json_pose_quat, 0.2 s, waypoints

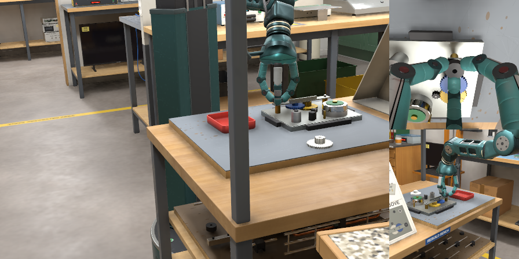R 395 -259 74, -1 1 -100, -49 87 1, 18, tips 0 -17 152, 16 9 151, -15 9 152. Base. Camera 1034 -1368 411, -61 73 -31, 78 63 -5
{"arm": {"position": [0.395, -0.259, 0.074], "rotation": [0.005, 0.252, -0.968, -0.005], "gripper": 0.018, "thumb": [0.000, -0.017, 0.152], "index": [0.016, 0.009, 0.151], "middle": [-0.015, 0.009, 0.152]}, "base": [0.000, 0.000, 0.000]}

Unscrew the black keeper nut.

{"arm": {"position": [0.395, -0.259, 0.075], "rotation": [-0.001, 0.331, -0.944, 0.002], "gripper": 0.023, "thumb": [0.000, 0.014, 0.133], "index": [-0.019, -0.011, 0.123], "middle": [0.020, -0.012, 0.122]}}
